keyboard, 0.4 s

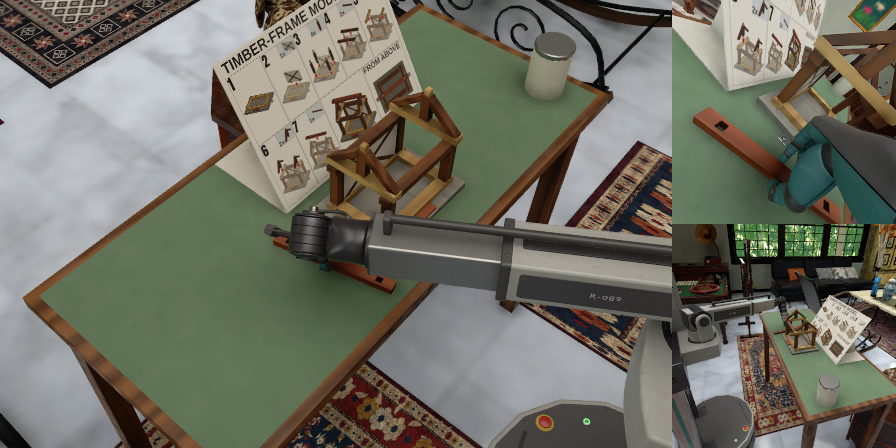R -1 1162 858, 0 100 0, 46 0 89, 12, tips 15 24 122, 15 65 122, 7 36 86, -8 31 78, -18 32 70. Base. Camera 1188, 0 78 63, 100 0 0

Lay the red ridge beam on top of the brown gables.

> f8 x6 thumb 1 6 -1 index 1 -2 0
